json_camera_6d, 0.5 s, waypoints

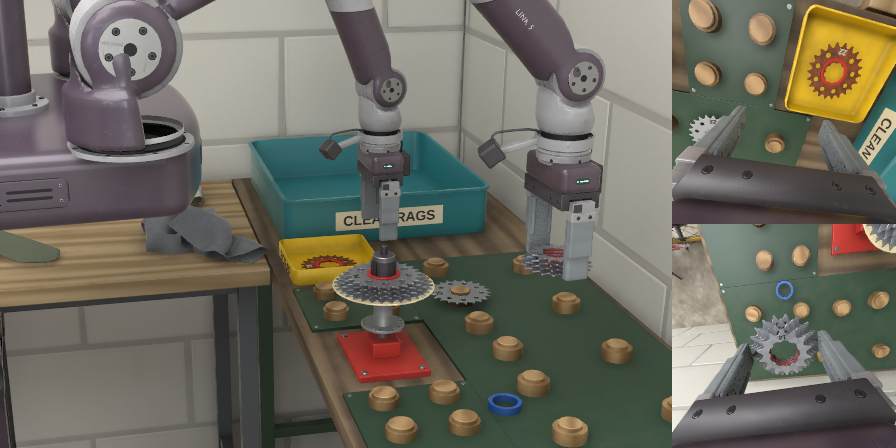R 266 38 1305, 0 95 33, -29 -31 90, 84. L 69 -4 1746, 0 94 34, -24 -33 91, 94. Base. Camera 670, 0 -94 -33
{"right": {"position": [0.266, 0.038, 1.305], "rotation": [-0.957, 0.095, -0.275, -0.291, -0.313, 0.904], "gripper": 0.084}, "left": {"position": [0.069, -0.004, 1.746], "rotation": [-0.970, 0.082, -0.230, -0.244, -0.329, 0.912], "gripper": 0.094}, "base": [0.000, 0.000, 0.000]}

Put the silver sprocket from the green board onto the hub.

{"right": {"position": [0.265, 0.038, 1.305], "rotation": [-0.957, 0.095, -0.275, -0.291, -0.314, 0.904], "gripper": 0.072}, "left": {"position": [0.191, 0.048, 1.665], "rotation": [-0.970, 0.085, -0.228, -0.243, -0.323, 0.915], "gripper": 0.094}, "base": [0.000, 0.000, 0.000]}
